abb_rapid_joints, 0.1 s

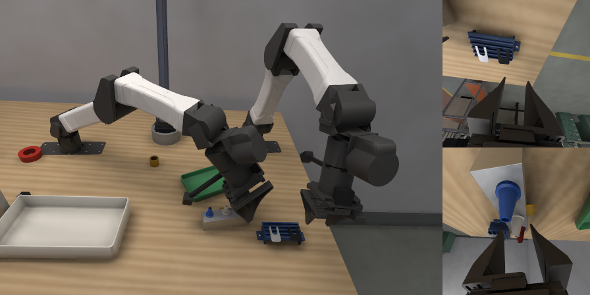R joints 56 61 35 51 74 -39, 380 214 40, 6 59 -81, -98 -12 -16, 53. L joints -9 20 87 54 84 -16, 456 356 94, 33 -5 -94, 14 99 0, 41. Camera 805 82 548, -80 12 -59, 10 99 6
T_ROB_R: MoveAbsJ [56.1,61.2,35.1,51.1,73.7,-39.0], vmax, fine, tool0;
T_ROB_R: g_MoveTo 53.0;
T_ROB_L: MoveAbsJ [-8.7,19.8,87.1,54.3,84.2,-16.0], vmax, fine, tool0;
T_ROB_L: g_MoveTo 41.0;

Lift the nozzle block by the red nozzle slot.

T_ROB_R: MoveAbsJ [56.1,61.1,39.3,47.4,73.4,-38.8], vmax, fine, tool0;
T_ROB_R: g_MoveTo 49.0;
